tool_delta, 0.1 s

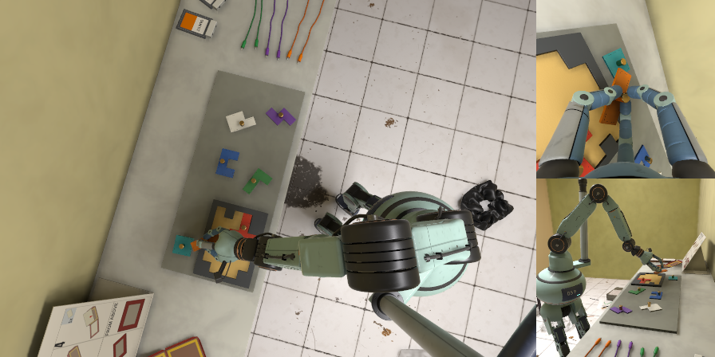R -193 930 -103, -78 62 4, -26 -39 88, 11, tips 0 -14 146, 10 6 146, -13 8 147. Camera 1023, 0 100 10, 100 0 0

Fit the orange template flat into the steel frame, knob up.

R506468487483490516489t500506497i494497497m508494496
